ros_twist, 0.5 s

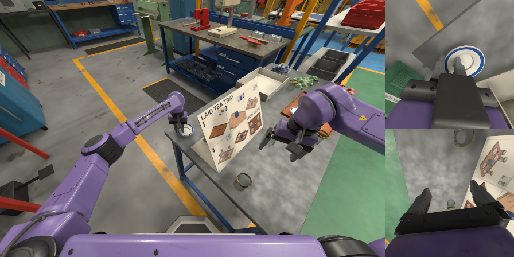R 361 -299 991, 0 0 -100, 46 89 0, 94. L 601 77 819, 0 0 -100, -2 -100 0, 25. Base. Head 0 50. Camera 127 0 1393, 64 0 -77, 0 -100 0

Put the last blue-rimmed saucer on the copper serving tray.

right_twist: {linear: {x: 0.000, y: 0.000, z: 0.000}, angular: {x: 0.00, y: 0.00, z: 0.00}}
right_gripper: {position: 0.094}
left_twist: {linear: {x: -0.017, y: 0.024, z: 0.086}, angular: {x: 0.00, y: 0.00, z: 0.00}}
left_gripper: {position: 0.023}
cmd_vel: {linear: {x: 0.000, y: 0.000}, angular: {z: 0.000}}
head: {pan: 0.00, tilt: 0.00}
